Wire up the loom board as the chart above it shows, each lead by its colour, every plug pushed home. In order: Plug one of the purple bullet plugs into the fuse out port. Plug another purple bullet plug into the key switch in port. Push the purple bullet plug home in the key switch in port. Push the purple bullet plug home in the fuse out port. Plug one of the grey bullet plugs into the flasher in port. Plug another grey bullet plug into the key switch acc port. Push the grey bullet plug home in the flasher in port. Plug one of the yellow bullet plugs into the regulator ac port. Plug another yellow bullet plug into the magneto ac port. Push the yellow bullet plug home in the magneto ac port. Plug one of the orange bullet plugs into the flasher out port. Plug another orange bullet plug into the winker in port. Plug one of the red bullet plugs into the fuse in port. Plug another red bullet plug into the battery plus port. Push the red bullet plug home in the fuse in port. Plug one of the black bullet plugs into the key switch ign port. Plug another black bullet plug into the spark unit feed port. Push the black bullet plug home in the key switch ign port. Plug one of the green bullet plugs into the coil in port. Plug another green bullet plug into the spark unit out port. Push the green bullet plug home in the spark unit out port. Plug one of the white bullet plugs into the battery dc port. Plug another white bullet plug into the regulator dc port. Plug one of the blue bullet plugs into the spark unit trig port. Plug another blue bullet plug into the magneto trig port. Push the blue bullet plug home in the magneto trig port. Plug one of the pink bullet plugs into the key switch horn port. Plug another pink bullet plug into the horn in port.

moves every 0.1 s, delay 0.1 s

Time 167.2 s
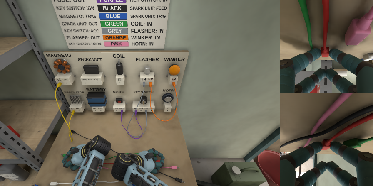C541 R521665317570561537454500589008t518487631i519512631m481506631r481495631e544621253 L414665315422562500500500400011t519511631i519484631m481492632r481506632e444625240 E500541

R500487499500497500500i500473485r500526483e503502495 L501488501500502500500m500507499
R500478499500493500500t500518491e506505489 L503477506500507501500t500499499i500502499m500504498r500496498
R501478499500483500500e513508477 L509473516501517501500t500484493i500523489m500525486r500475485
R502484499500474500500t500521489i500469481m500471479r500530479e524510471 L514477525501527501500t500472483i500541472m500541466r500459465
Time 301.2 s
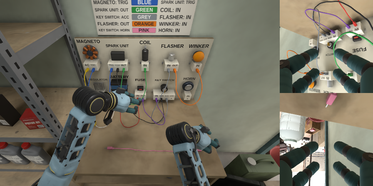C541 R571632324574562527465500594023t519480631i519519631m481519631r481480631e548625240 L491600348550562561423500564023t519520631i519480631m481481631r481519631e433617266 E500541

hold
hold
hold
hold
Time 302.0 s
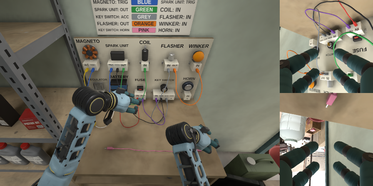C541 R571632324574561527465500594023t519480631i519519631m481519631r481480631e549625239 L491600348550562561423500564023t519520631i519480631m481481631r481519631e434617265 E500541

R492512502500504500500 L487520488500476500500
R490516504500505501500 L484526485500469500500
R489519504500506502500 L481529484500465500500e513515462
R491520504500507503500e496498511 L481531483500464500500
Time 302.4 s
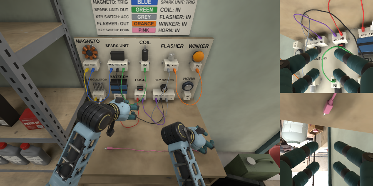C541 R568637325575562523470500595023t519480631i519519631m481519631r481480631e547624241 L486608344530562573408500538023t519520631i519480631m481481631r481519631e435621257 E500541

R494519502499507505500e500498512 L481531483500463500500
R498517502499508507500e502498512 L481531483500463501500
R500516500499508508500e499498510 L481530483500463501500
R501514500499507508500e498498509 L480531483500463501500
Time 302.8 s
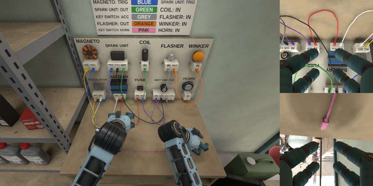C541 R566644326573566516479500598023t519480631i519519631m481519631r481480631e546624245 L478619339496562579400500495023t519520631i519480631m481481631r481519631e440625245 E500541

R501511499499506506500e499498507 L480531483500463501500
R500507499499504505500e502499506 L480531483500462500500
R500504499 L481532483500462500500
R500502499500501501500 L481533483499463500500e518497505
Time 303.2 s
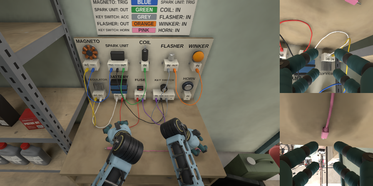C541 R566648326569572510486500599023t519480631i519519631m481519631r481480631e545623248 L470630333463562569412500452023t519519631i519480631m481481631r481519631e448625238 E500541

L482535485497464498500e508496517
L483536487495466495500e501496526
L487533492494473493500e499496525
L492527496493482491500e502496517
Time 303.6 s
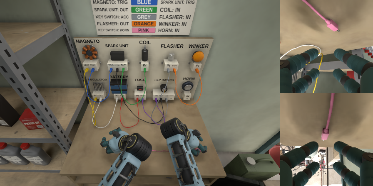C541 R566648326569572509486500599023t519480631i519519631m481519631r481480631e546623248 L464642328440565546440500420023t519519631i519480631m481481631r481519631e452624242 E500541

R500499499 L497517498495490493500e503497509
hold
hold
hold
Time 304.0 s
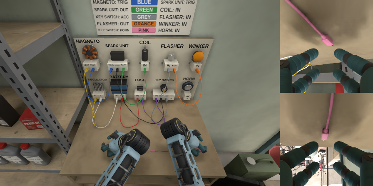C541 R566648326569572509486500599023t519480631i519519631m481519631r481480631e546623248 L462648327439572534451500413023t519519631i519480631m481481631r481519631e452623246 E500541

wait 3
L499499500
L498499500
hold
hold
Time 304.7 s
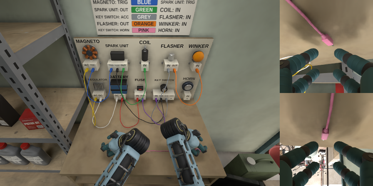C541 R566648326569572509486500599023t519480631i519519631m481519631r481480631e546623248 L462648327439572534450500413023t519519631i519480631m481481631r481519631e452623247 E500541

hold
R502504499501501495500 L498504500503499504500
R505509499501502491500 L497509501505498508500
R506514499501502489500 L496515501505497510500
R505515499501502491500 L497516501505498509500
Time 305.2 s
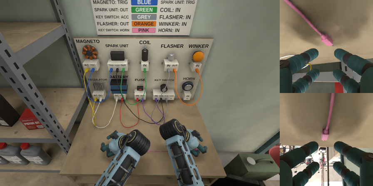C541 R567650326573568509488500599023t519480631i519519631m481519631r481480631e546623248 L461650328436568535451500413023t519519631i519480631m481481631r481519631e452623247 E500541

R503513499501501494500 L498514501
R501510498 L499510500
hold
L500502499
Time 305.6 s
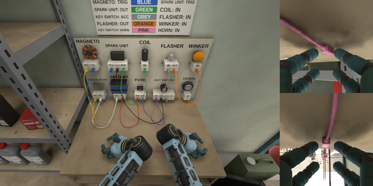C541 R569654326578561508489500599023t519480631i519519631m481519631r481480631e547623248 L460655328430561537453500412023t519519631i519480631m481481631r481519631e452623247 E500541

hold
hold
R499500500t500505500i500494500m500496500r500505500 Lt500495500i500505500m500505500r500495500
R499501500 L501500499
Rt500505500i500494500m500496500r500505500 Lt500495500m500505500
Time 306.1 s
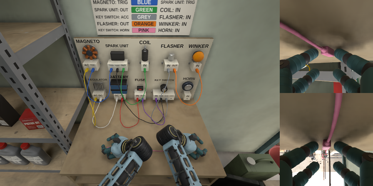C541 R568655326578562509489500599021t519481631i519518631m481518631r481481631e547623248 L460655328430561537453500412022t518519631i519481631m481481631r481518631e452623247 E500541

Rt500506500i500494500m500496500r500505500 Lt500495500i500505500m500505500r500495500
Ri500494499m500496500r500505500 Lt500495500i500505500m500505500r500495500
Rt500506499i500494499m500496500r500505500 Lt500494500i500505500m500505500
Rt500501499i500498499m500496500r500505500 Lt500499500i500501500m500505500r500495500
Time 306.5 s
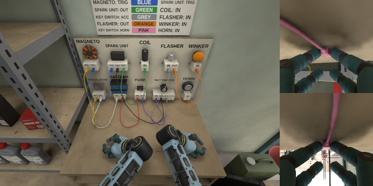C541 R568655326578561509489500599010t519487632i519513632m481513631r481487631e547623248 L461655328430562537453500412012t518513631i519484631m481488631r481512631e452623248 E500541

Rm500496500r500505500 Lm500505500r500495500
Rm500496500r500505500 Lm500505500r500495500
Rm500496501r500504500 Lt500497499i500503499m500501500r500499500
R500500499i500499500m500496500 Lt500483492i500524489m500521488r500480488
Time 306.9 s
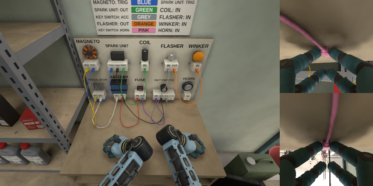C541 R568655326578562509489500599010t518487631i519513631m481509631r481493631e547623248 L461655328431562537453500412011t518512632i519485632m481493631r481507631e452623248 E500541

R500498500t500506498i500490496m500491496r500510496 L500498499t500471482i500541471m500538469r500463470
R500487505500498500500t500521489i500469481m500471480r500530479 L503487500500502500500t500465473i500549454m500544453r500456454
R501475514500494500500t500531479i500456463m500459462r500542460 L510475501500506500500t500468476i500547458m500542457r500459459
R504473536501484499500t500526484i500462472m500464471r500537469 L528471505500516500500t500473482i500542467m500537467r500463468e499499506
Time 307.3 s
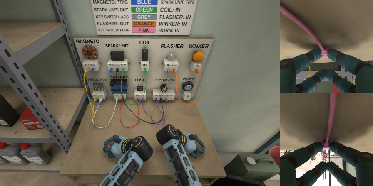C541 R568654327578562509489500599006t518489631i519511631m481506631r481495631e547623248 L461654328431562537453500412005t518508630i519487631m481496630r481505630e452623247 E500541

R507478557501475499500t500520489i500469480m500471479r500530478 L545474509500525500500t501479488i500536476m500531476r500469477e499498508
R509486566501467498500t500517492i500471483m500474483r500527482 L557480512500532500500t501481490i500533480m500528480r500473481
R508490564502462499500t500521489i500466478m500470478r500531476 L561485513500535500500t501478488i500538475m500532475r500468476
R506493553502460499500t500524485i500462472m500465472r500535470 L562486513500536500500t500474484i500541469m500536469r500464470
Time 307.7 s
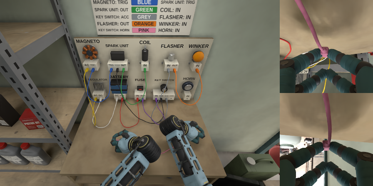C541 R570646344574561528464500593005t518489630i519511630m481506630r481496630e551622255 L475645332442562553432500427005t519508630i519487631m481495630r481505630e452622249 E500541

R505494543503459499500t500528482i500459467m500462467r500539465 L562486513501536500500t500471480i500544463m500539463r500461464e498496514
R504495536503459499500t500530479i500456461m500459461r500541459 L562486513501536500500t500468477i500547458m500542458r500459459e498495517
R504496533502459499500t500533476i500453455m500457455r500544453 L562487513500537499500t500467476i500548455m500543455r500458456e495493524
R503496532502459499500 L561487513500537499500e495490527
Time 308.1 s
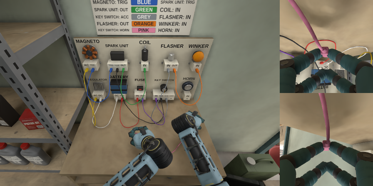C541 R572645362553559561425499567005t518490629i519511630m481505630r481496630e563622255 L497640337469561573408499461005t519508630i519487631m481496630r481505629e453621253 E500541

R503496533502459499500t500532477 L561487513500537499500i500548454e497489527
R503498538502460499500 L561487513500536499500
R504500542502462499500 L559487513500535499500
R505503542502474500500 L549488511500530499500
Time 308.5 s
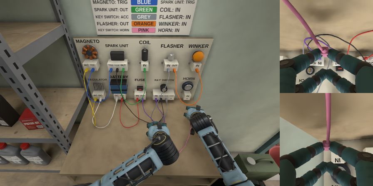C541 R572644374520558579403500524004t518490629i519511630m481505630r481496630e578618256 L519636342503562579400499504005t519508630i519487631m481496630r481504629e452617262 E500541

R505505537502486500500 L537490508500523499500
R501504524 L521494504500514499500
hold
Lt500469478i500547458m500541458r500459460
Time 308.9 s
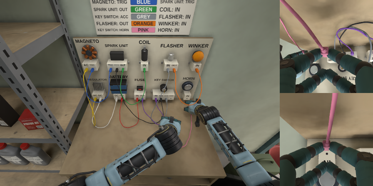C541 R572646388501556583400500501004t518490629i519511630m481505630r481496630e583610266 L534633345525562575405499533005t519508630i519487631m481496630r481504629e454613268 E500541

Rt500528482i500457463m500461464r500540462 Lt500474484i500542467m500537468r500464469
R500499499t500523486i500462471m500466472r500535470 L499499499t500479488i500537475m500531476r500469477
R500499501501499500500t500518491i500468480m500472480r500529479 Lt500484493i500530483m500525484r500476485
R500498507507496499500t500515494i500473485m500477485r500524484 Lt500485493i501528484m500523485r500477486
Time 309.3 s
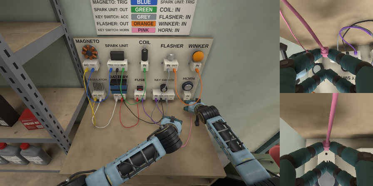C541 R572646389500556583400500501005t518490629i519511630m481505630r481496630e583610267 L535632346527561574406500535005t519508630i519487631m481495630r481505629e454613268 E500541

R500497513513492498500
R500498515512493498500
R500498514508496499500t501520489i500469480m500471480r500529479
R500498510t501524486i500465475m500467475r500533473
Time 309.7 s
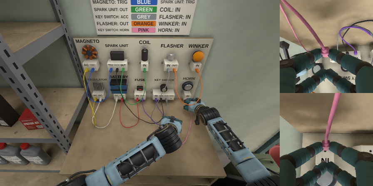C541 R572645393495547588400502494006t518489630i519511630m481506630r481496630e584609268 L535632346527561574406500535006t519509631i519487631m481495630r481505630e454613268 E500541

R499498508t500519490i500471482m500473482r500527481
R499498506500500500500t500516493i500474485m500476485r500524484
R499498506
R499497505503501500500
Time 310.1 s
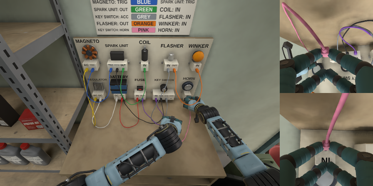C541 R573645396494544590400502493005t519489630i519511630m481506630r481496630e583607272 L535632346527561574406500535006t519509631i519487631m481495630r481505630e454613268 E500541

R498495505507502500500t500518491i500471483m500474483r500527482
R499496505507502501500t500522488i500467477m500469477r500531476
Rt500525485i500463472m500465472r500535471
R499499504t500528483i500459467m500462467r500539465
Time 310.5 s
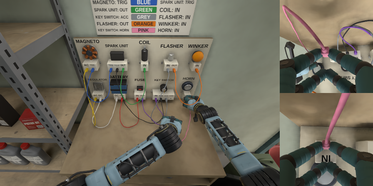C541 R572644398496540592400502494005t519489630i519511630m481506630r481496630e581608273 L535632346527561574406500535006t519509631i519487631m481495630r481505630e454613269 E500541

Rt499530479i500456461m500459461r500541459
Rt499533476i500454455m500457455r500543453
hold
Rt500532477
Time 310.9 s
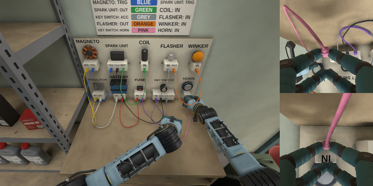C541 R572644398496539592400501495004t518490629i519510630m481505630r481497630e580608273 L535632346527561574406500535006t519509631i519487631m481495630r481505630e454613269 E500541

R499497504506502500500
R500496506510504501500
R500497507512505502500
R500498509510504501500
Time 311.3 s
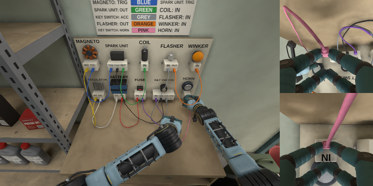C541 R572644399497535594400501497004t519490629i519511630m481505630r481497630e578609273 L535632346527561574406500535006t519509631i519487631m481495630r481505630e454613269 E500541

R500499510507503501500
R500498509
R500498511
R500498513
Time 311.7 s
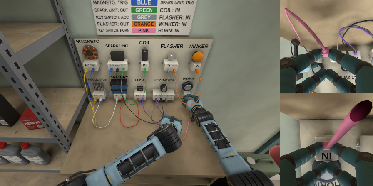C541 R573643401500528596400499500004t519490629i519511630m481505630r481497630e573610274 L535632346527561574406500535006t519509631i519487631m481495630r481505630e455613270 E500541

R500499513
hold
hold
hold
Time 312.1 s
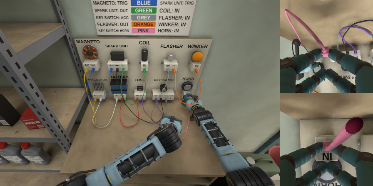C541 R573643402500528596400499500004t519491628i519511630m481505630r481497630e572609276 L535632347527561574406500535006t519509631i519487631m481495630r481505630e454613270 E500541

R500499512
R500499514
Li501528484
R499499513 Li501528484
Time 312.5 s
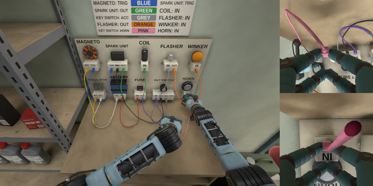C541 R573643403500528596400500500004t519491628i519511630m481505630r481497630e572609277 L535632347527561574406500535006t519509631i519487631m481495630r481505630e454613270 E500541

Li501528484
Li501528484
Li501528484
Rt500525485i500461470m500464469r500537468 Li501528484
R499499508t500509496i500484493m500485492r500515492 Li501528484
R499499505501500500500t500499500i500501500m500501500r500499500 Li501528484
R499499503t500497500i500503500m500503500r500497500 Li501528484
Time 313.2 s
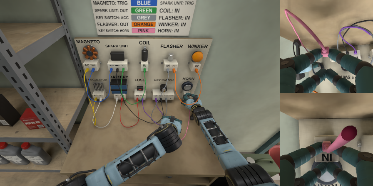C541 R573643403500528596400500500005t519490628i519511630m481506630r481496630e572608278 L535632347527561574406500535006t519509631i519487631m481495630r481505630e454613270 E500541

R500499501t500496500i500505501m500505500r500495500 Li502528484
R500499499t500492501i500509502m500510500r500488500 Li502528484
R500499496499500500500t500490503i500511503m500511501r500486501 Li502528484
R500497486494500500500t500489503i500512503m500511501r500485501 Li502528484
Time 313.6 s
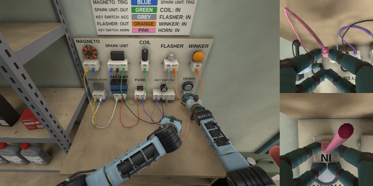C541 R573643402500528596400499500011t519485629i519512629m481511630r481491630e573609275 L535632346527562574406500535006t519509631i519487631m481495630r481505630e454613269 E500541

R500496472488500500500t499491502i500510502m500508501r500488500 Li502528484
R499495454481499500500t500501501i500502501m500504501 Li502528484
R498495440477497499500t500505500i500497500m500500501r500499500e537508461 Li502528484
R497497431479493499500m500498500r500504500e541503455 Li502528484
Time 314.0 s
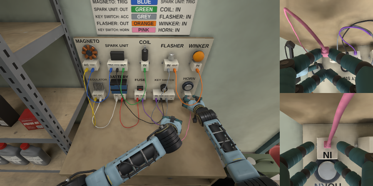C541 R573643393500539592400499500033t518474632i519524632m481521631r481476631e579612266 L535632345527562574406500535006t519509631i519487631m481495630r481505630e454613268 E500541

R497499427485490499500t500503499 Li502528484
R497500426491487499500 Li502528484
R498498426495485499500t500501500 Li502528484
R500491429496484499500 Li502528484
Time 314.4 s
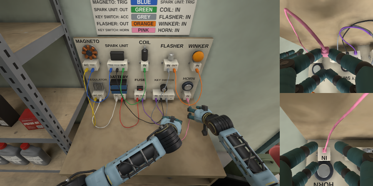C541 R573643369493557582400500491024t519480631i519520632m481520631r481480631e594613249 L535632346527562574406500535006t519509631i519487631m481495630r481505630e454613268 E500541

R501482436496483500500e551456455 Li502528484
R502474456497484500500e543454474 Li502528484
R502471478498487500500e532459492 Li502528483
R501478493e519473502 Li502528483
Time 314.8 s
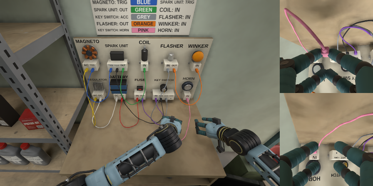C541 R573638347478561577404500473023t519480631i519520632m481520631r481480631e610600233 L535632346527561574406500535006t519509631i519487631m481495630r481505630e454613269 E500541

Re509486504 Li502528484
Li502528484
R499498499 Li502528484
Li502528484
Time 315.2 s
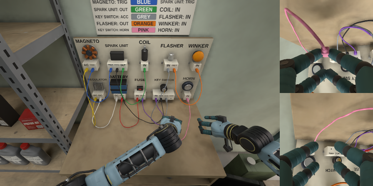C541 R574633346474561574406500467023t519480631i519520632m481520631r481480631e615593233 L535632346527562574406500535006t519509631i519487630m481495630r481505630e454613268 E500541

Li502528484
Li502528484
Re495508499 Li502528484
Re484523495 Li502528484
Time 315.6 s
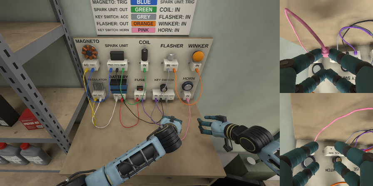C541 R574632346474561574406500467023t519480631i519520632m481520631r481480631e615593233 L535632346527562574406500535006t519509631i519487630m481495630r481505630e454613268 E500541

Re473536492 Li502528484
Re464542493 Li502528484
Re459542495 Li502528484
R499499499e455540498 Li502528484
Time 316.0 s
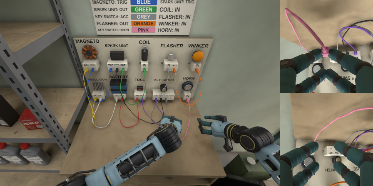C541 R574632346473561574406500466023t519480631i519520632m481520631r481480631e608603231 L535632346527562574406500535006t519509631i519487630m481495630r481505630e454613268 E500541

Re451537501 Li502528484
Re448533505 Li502528484
Re458524506 Li502528484
Li502528484
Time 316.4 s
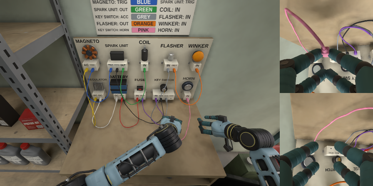C541 R574632346473561574406500466023t519480631i519520632m481520631r481480631e591616230 L535632346527562574406500535006t519509631i519487630m481495630r481505630e454613268 E500541

Li502528484
Li502528484
R499499499500500500500 Li502528484
Li502528484
